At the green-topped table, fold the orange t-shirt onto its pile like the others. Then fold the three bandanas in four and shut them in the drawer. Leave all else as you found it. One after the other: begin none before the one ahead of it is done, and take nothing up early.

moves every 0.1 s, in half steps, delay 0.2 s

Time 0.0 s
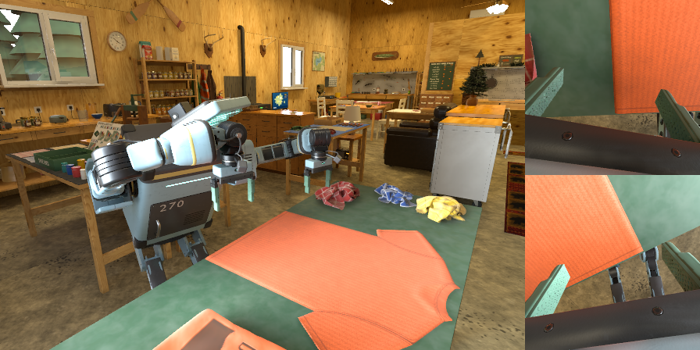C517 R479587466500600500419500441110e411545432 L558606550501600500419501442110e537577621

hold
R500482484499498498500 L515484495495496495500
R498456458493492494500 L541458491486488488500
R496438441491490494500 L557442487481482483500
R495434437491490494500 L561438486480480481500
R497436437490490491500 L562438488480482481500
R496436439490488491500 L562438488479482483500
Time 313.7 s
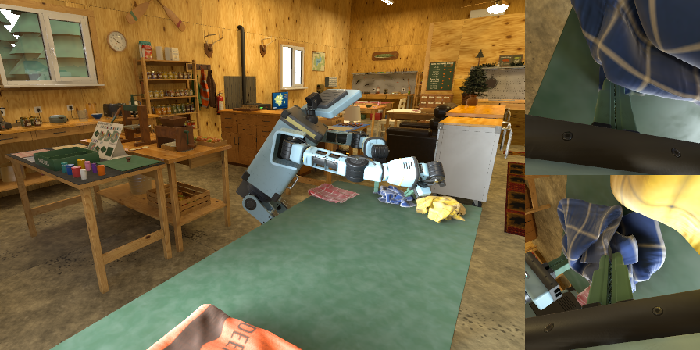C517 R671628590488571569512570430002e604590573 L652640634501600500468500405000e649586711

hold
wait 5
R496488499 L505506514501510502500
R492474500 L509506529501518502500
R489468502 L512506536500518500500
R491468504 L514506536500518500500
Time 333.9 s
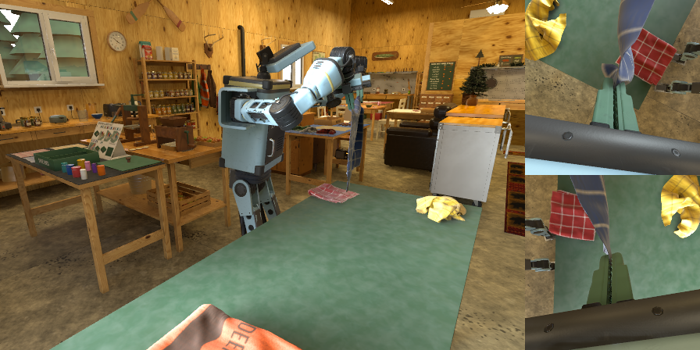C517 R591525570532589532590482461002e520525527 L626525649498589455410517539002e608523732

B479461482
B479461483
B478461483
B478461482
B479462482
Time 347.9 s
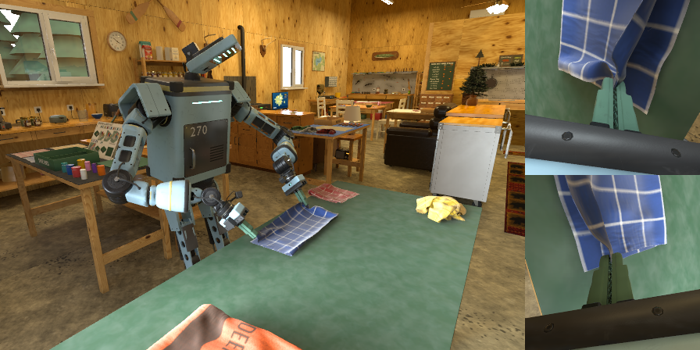C517 R493633502572569492558433454002e379581498 L550632573547574452442567546002e530572673

R490504506494502499500 L492506506497498495500
R483510512491502496500 L485514513494498492500
R480514516491504496500 L480516516494498490500
R482510514491504496500 L482512514496498491500
R487510509 L488512507
R495510503 L495510503499500498500
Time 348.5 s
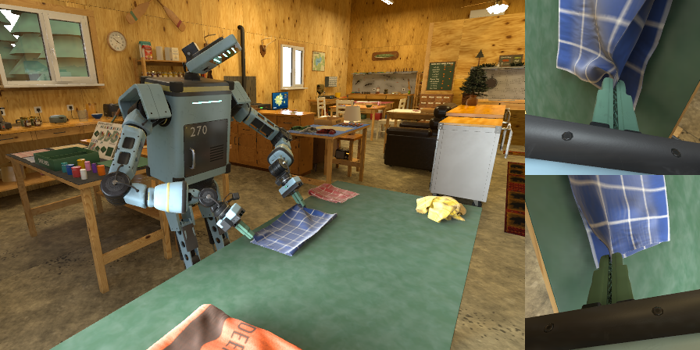C517 R490635505574566486556429457002e375584501 L547635575551570450445571543002e528574675

L498506501
hold
R500500500 L500500500
hold
R500500500500500500514 L500500500500500500514
R498496501 L500494500
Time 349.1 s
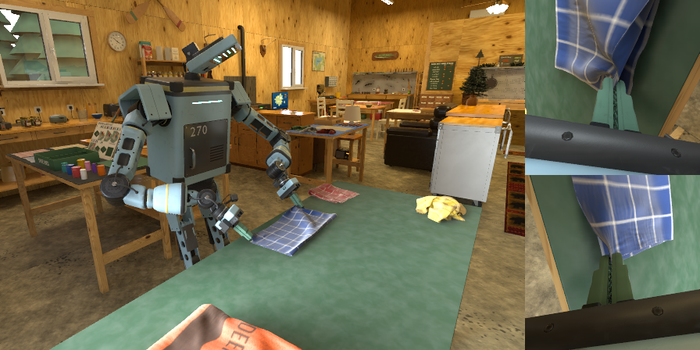C517 R489637506574566485555428457002e373586503 L546637576553569450446573543002e526576677

R498492501 L500492502501500502500
R498494501 L498494501
R498498501
R498500501500502500500
R496500501 L497500503
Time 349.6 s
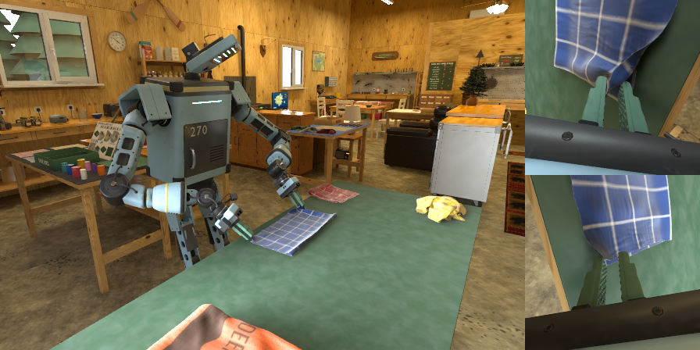C517 R488636506574566485555428457016e373586503 L546636576552570450445572543016e527575677

R487500511 L487500511
R475500519501502504500 L475500519501500502500
R470500524501502506500 L470500524503500503500
R470500524501504506500 L472500524503500503500
R470502524501504506500 L472502522503498503500e501494513
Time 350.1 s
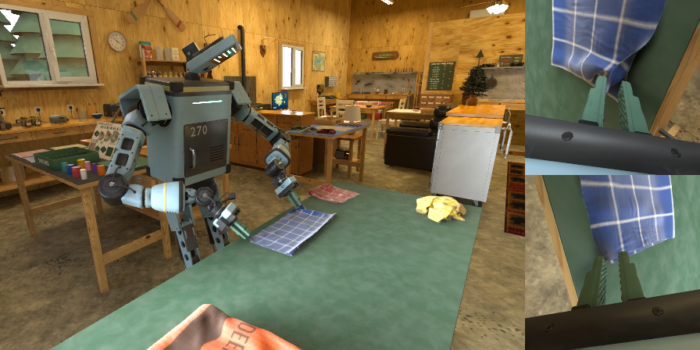C517 R485636509573567484555429456016e371586504 L543636579551570451445571543016e526576679

R472498522501504506500 L473498520505498505500e504492509
R483486512505504515500 L485486513512498511500
R495474503508506525500 L495476505518500519500
R502468499509508529500 L500468498519500523500
R502470500509506531506 L500468498519496523506
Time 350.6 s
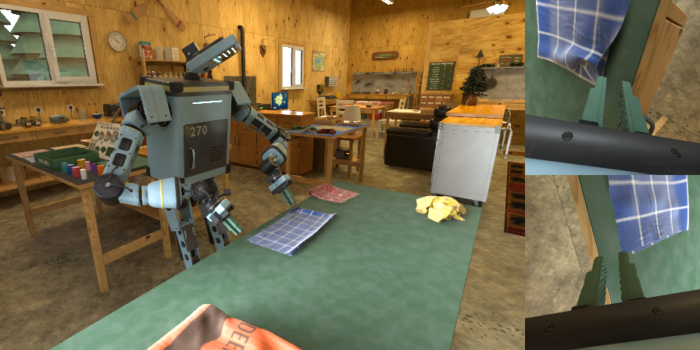C517 R478634514566573482559435453016e368586505 L536634584548576455440565547016e527574681

R505466497507500530500 L501464494515490522500
R510462494503496530510 L502462490511482521508
R513460491501494529500 L503460488511478521500
R511462490501492529506 L503460486511478523506
R511460490503492530500 L503460486509478523500
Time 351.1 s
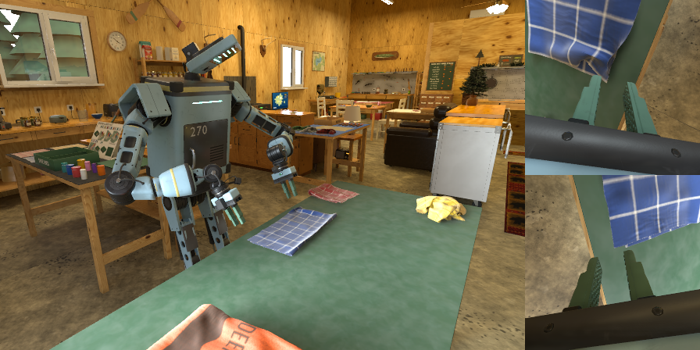C517 R479625513543589486573456448028e382583499 L536625583533590471425544550028e533568674

R511460490503494530506 L503460488509478521506
R511460490502494527500 L503460488511476521500
R511462490502494525500 L501462488510478519500
R506476493500496516500 L500476492505488512500
L500492498
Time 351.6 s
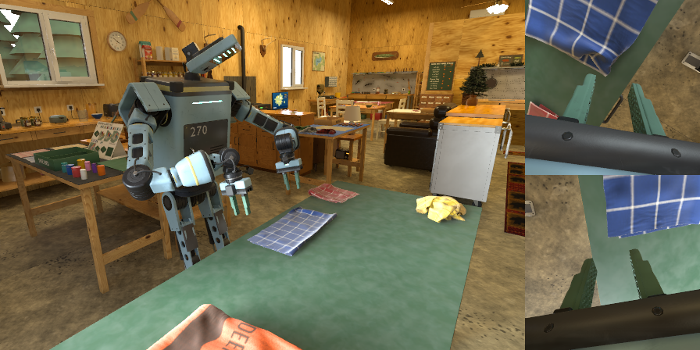C517 R482613510516598491586482452040e403575495 L537613580516598487408520533040e536565662

R500500502
R500500500500500500500 L500500500500500500500
hold
B501500500
R500500500 L500500500 B508501500
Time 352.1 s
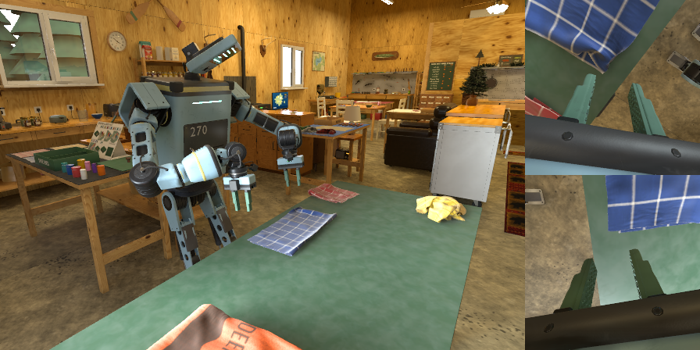C517 R483611510511599491587486454040e405574495 L537611579513599489406516530040e536564661

B522504500
B537507500
B549509500
B555510500
B554510500
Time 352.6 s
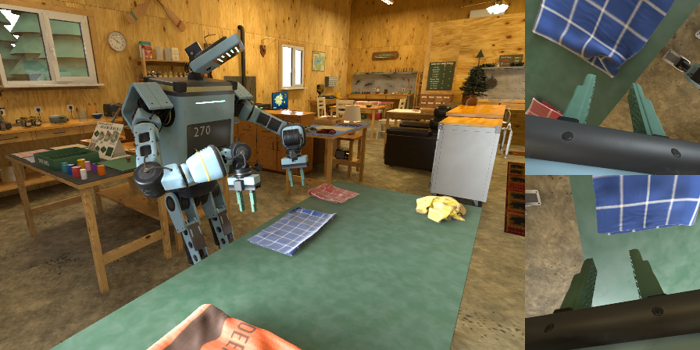C517 R489610506512599491587485454040e412574491 L543610575514598489406517530040e544564657

B547509500
B536507500
B522505500
hold
hold
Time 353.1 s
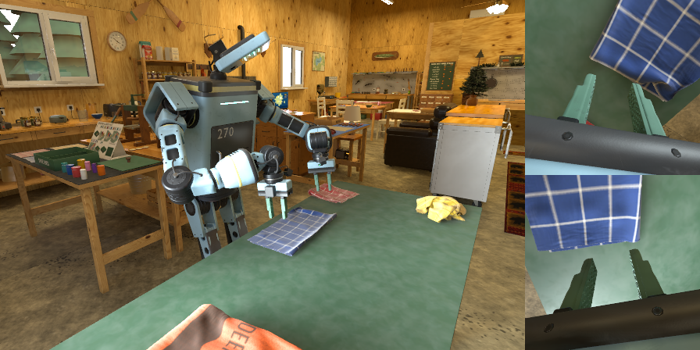C517 R516611492511599491587487453040e438574477 L571611561513599489406516530040e570564643

hold
hold
hold
hold
hold
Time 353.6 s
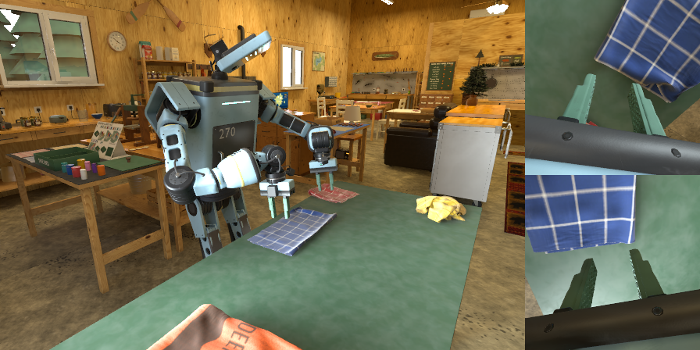C517 R516611493511599491587486454040e438574478 L570611562514598489406516530040e570564644

hold
hold
hold
R505500495501486502500 L486500497498486501503
R510500494501472504504 L472500495495474503504
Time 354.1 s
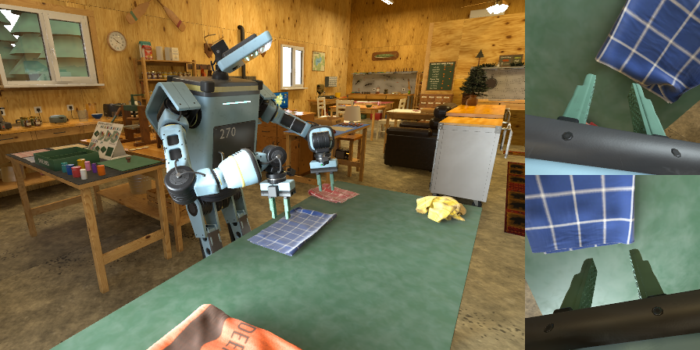C517 R516611493511599491587486453040e438574477 L570611561513599489406516530040e570564643

R510502492502468507500 L466502496495470503500
R510504492502468507500 L468504496497468503500
R510504492502468507500 L468506496497468503500
R510504492502468507504 L468504496495468503504
R510504492502470507500 L468504496495470503500
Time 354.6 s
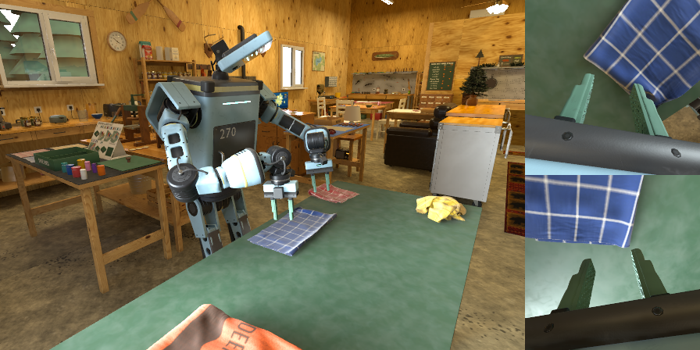C517 R518611491508600495596491474044e441572476 L564611561514598489401515508044e568568642

R510504492502470507500 L466504496497470503500
R510504492502468507500 L466506496497468503500
R512504495502468507500 L466506494495470503500
R521506513505470505500 L464508489493472502500
R531512534505470503500 L459510482494476501503
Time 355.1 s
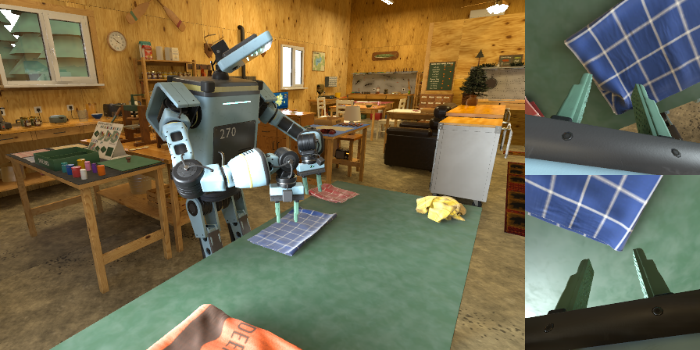C517 R521613488501600499600499507048e446568476 L554613559514598489404511475048e563575638

R535512543507470504500 L456512479494478501500
R534512545507470504500 L456514477494478501500
R535512543507470504500 L456514477494476499500
R535514543507470504500 L456514479494476499500
R535512543507470504500 L456512479492478500500
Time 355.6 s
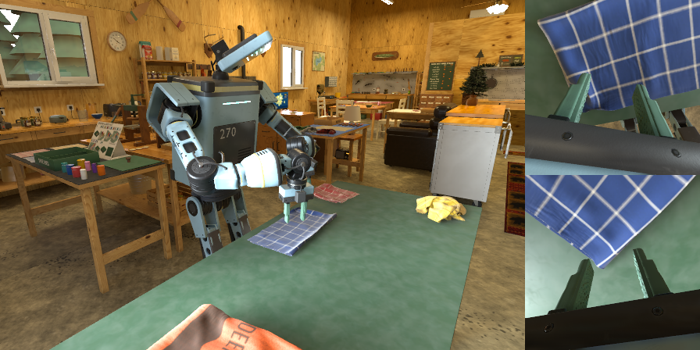C517 R529615497497600505595502533048e455568480 L544615555516598487411508455051e558581633

R533512543507470504500 L458512480492478500500
R533512541507470504500 L458512480494478499500
R535512541507470504500 L456514479494478501500
R533514543505470503500 L456512477492476500500
R533512543505470503500 L456514479492476500500e467518474
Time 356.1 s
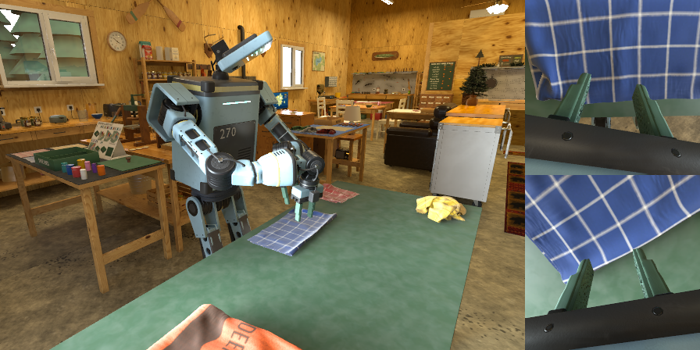C517 R539619508490599510581502559048e468566489 L531619549520597484423505436051e549588625

R535512541507470504500 L456512479494478499500
R532516539507472504500 L462516480494480499500
R516534527503484503500 L481536485496486501500
R499556514 L500556490
R490568508 L508566492
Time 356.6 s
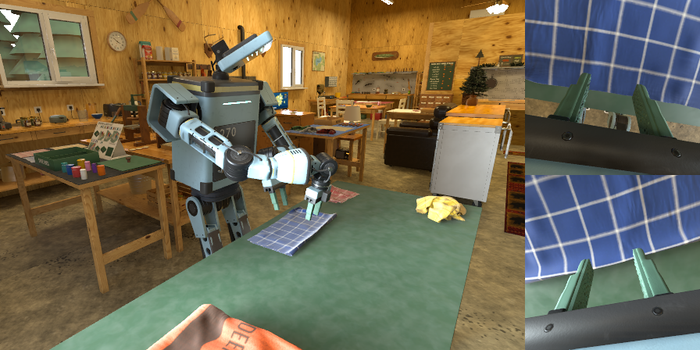C517 R548623520483598513561500579048e481563503 L520623543524596483439501421051e540593618

R490560506500500498500 L510560492
R493536502 L507536498
R498512501 L502512500
hold
L500500500
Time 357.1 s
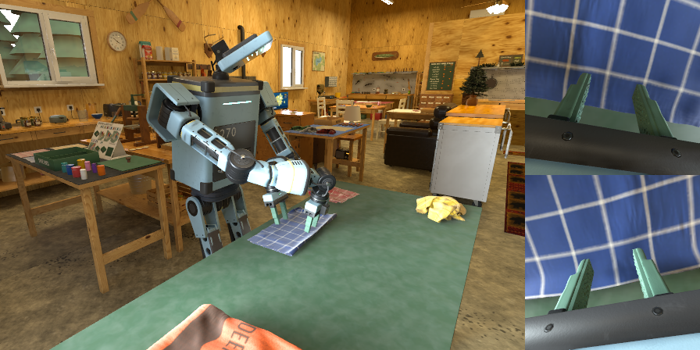C517 R547637522482598513559500580048e481568508 L521637541524596483441500419051e537596621

hold
R500502500 L500502500
R500504500 L500504500
R500506500 L500506500
R500506500 L500506500
R500506502 L500506500
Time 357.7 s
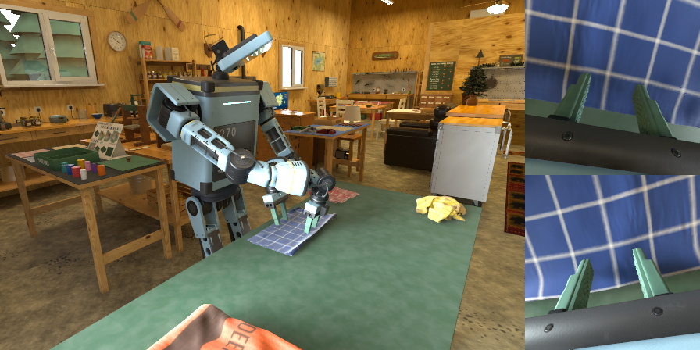C517 R547638522482598513559500580048e481568508 L521638541523596482441500419051e537596621

R500506502 L500504500
R500506500 L500504500
R500506498 L500506500
R500506500 L500506500
R500506500 L500508500500500500497
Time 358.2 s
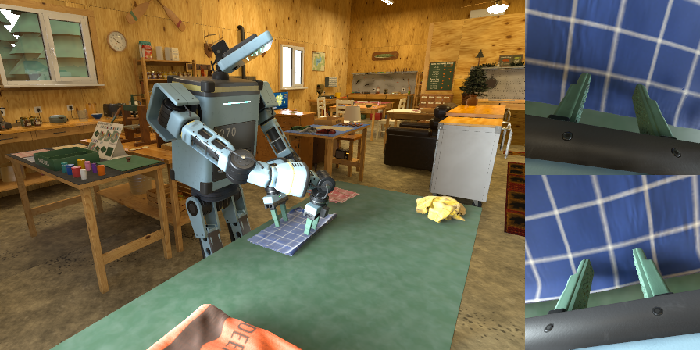C517 R547640522482598513559500580048e482569509 L521639541523596482441500419051e536596622

L500508500500500500496
R500506500500500500493 L500506500500500500493
hold
hold
hold
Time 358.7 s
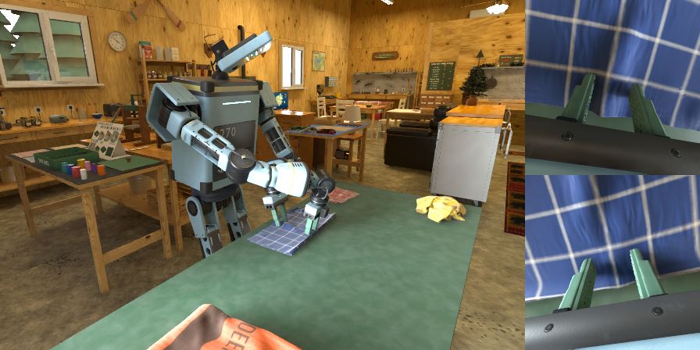C517 R547640522482598513559500580041e482568510 L521640541524595482441500419042e536596622

R499504498500500500492 L500504500500500500492
hold
hold
hold
R500502500500500500493 L500504500500500500493
R500504500
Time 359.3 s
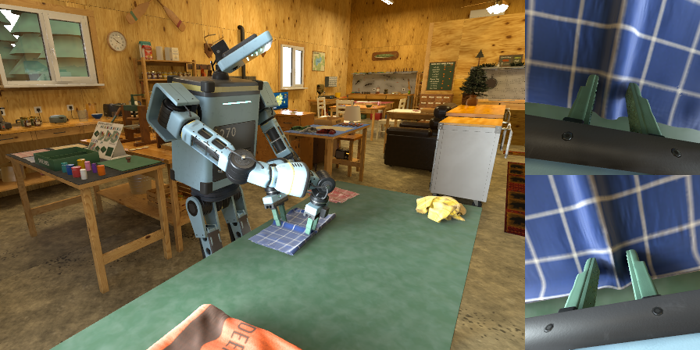C517 R547640522482598513559500580034e482569509 L521640541524595482441500419034e536596622

hold
hold
R500504500502500500493 L500506500502500500493
hold
hold
R500506500
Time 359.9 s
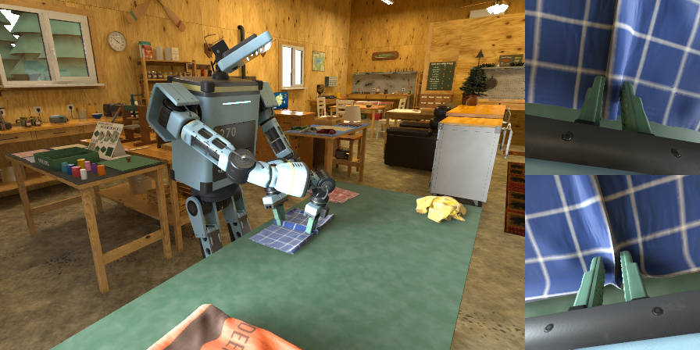C517 R547640522482598513559500581020e482569509 L521640541524595482441500420020e536596621

R500506500500500500492 L501504502500500502493
hold
R499504498500500500495 L502506500500500500493
L500506500
R498506500500502500495 L500506500500500500494
L500506500500500500494
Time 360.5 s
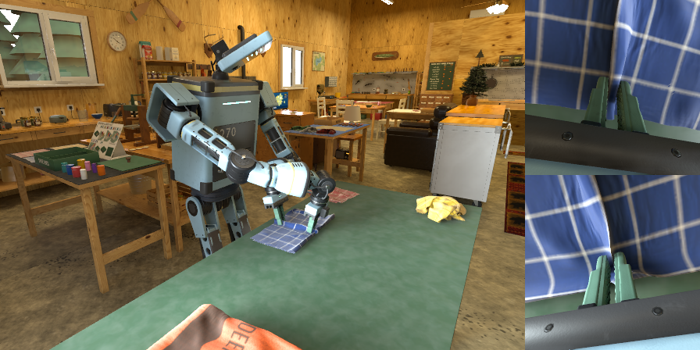C517 R547640522482598513559500581007e482569509 L521640541524595482441500420012e536596622

L500506502502500500494
hold
L500504500
R499504498
L500506500
hold
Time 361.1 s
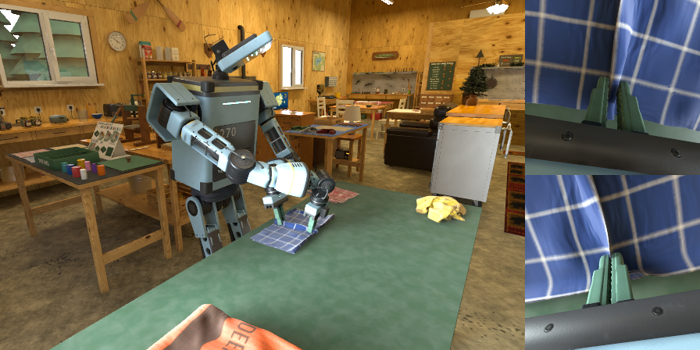C517 R547640522483598513560500580002e482569509 L521640541524596482441500420012e536596621

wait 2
R498490500 L500490502
R498474500500500502500 L500474502
R499462498 L500462500
R498462500 L498462500
R498464500 L498464500
R498464500 L500464500
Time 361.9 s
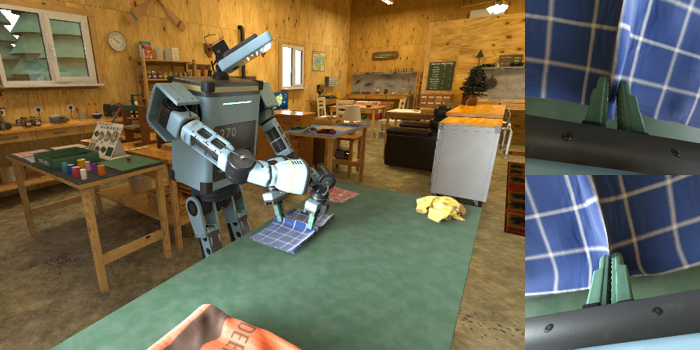C517 R547635522482598513560500580002e481568507 L521635541524596483441500420012e537596621

R500464502500498502500 L500464502
R498466501 L500466502
R500478500 L500480500
hold
hold
